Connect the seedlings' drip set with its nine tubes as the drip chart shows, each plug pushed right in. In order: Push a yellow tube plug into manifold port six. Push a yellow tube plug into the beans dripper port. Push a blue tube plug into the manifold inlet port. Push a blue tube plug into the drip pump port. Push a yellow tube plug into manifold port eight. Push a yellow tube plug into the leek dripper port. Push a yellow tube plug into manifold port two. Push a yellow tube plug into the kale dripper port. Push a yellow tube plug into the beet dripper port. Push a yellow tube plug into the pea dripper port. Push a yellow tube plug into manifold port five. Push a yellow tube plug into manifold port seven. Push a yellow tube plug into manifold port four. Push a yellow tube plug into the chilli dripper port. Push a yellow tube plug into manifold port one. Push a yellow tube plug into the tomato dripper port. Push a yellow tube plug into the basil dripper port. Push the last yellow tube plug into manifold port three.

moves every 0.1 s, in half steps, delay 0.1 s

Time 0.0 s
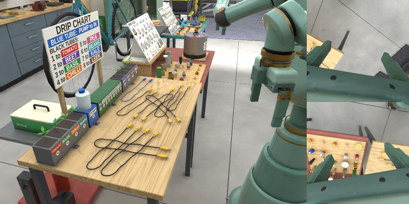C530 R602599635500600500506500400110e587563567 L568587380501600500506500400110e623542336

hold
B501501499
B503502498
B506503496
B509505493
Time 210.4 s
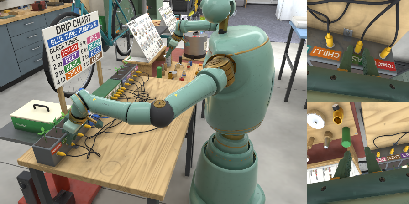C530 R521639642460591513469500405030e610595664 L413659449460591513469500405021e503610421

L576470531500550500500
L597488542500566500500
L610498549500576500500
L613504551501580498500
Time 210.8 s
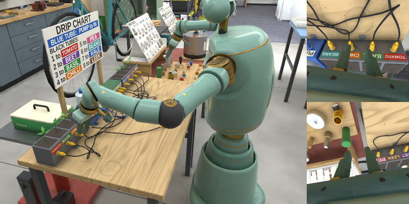C530 R521639642460591513470500405030e610595664 L428651455466591525439499421030e512606412

L615504551501582498500
L615504551501582498500
L615506551499582497500
L615504551499582497500
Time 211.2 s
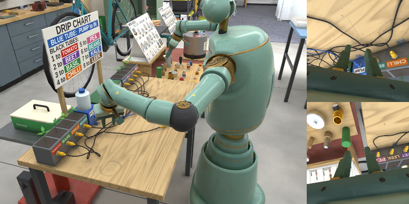C530 R521639642460591513469500405030e610595664 L453652466487591539405499470030e520604405

L615504551501580498500
L616504550501580498500
L618504550501582498500
L616504550500582500500
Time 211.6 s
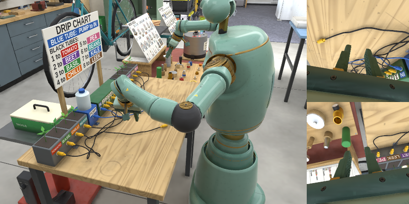C530 R521639642460591513469500405030e610595664 L477653477511591539404499530030e521604404

L614506549498580499500e467512523
L605506545499574497500
L590510539501564498500
L560524527501544498500
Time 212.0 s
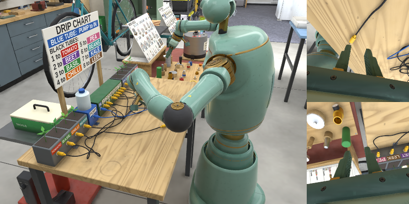C530 R521639642460591513469500405030e610595664 L502654488531592525437500578030e515607409

L533534515501522498500
L513530505500508500500
L504520502500502500500
hold
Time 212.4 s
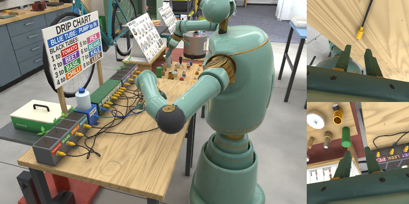C530 R521639642460591513469500405030e610595664 L510660492536591518455500589030e511612413

hold
hold
L501504498
L499512497
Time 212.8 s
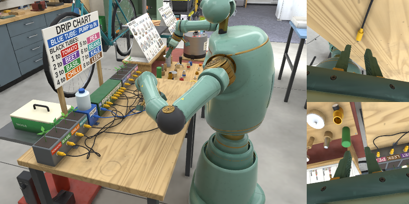C530 R521639642460591513469500405030e610595664 L510662492536591518455500590030e511612413

L499524497500502500500
L500538500
L502544501
L500542500
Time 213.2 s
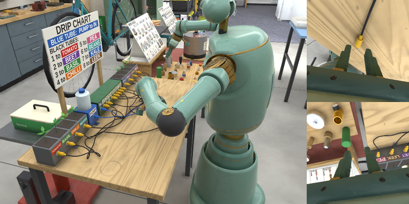C530 R521639642460591513469500405030e610595664 L510668491537591518456500590030e512615413

L500528500
L500514500
L500506500
L502500501500500500470
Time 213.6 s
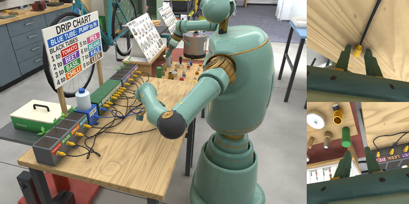C530 R521639642460591513469500405030e610595664 L510674491537591518457500590030e512618414

hold
hold
hold
L501498498
L501492498
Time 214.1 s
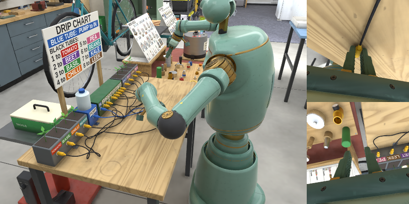C530 R521639642460591513469500405030e610595664 L510674492537591517457500590012e512618414

L500480500
L497452503
L493426508
L482410518500500500500
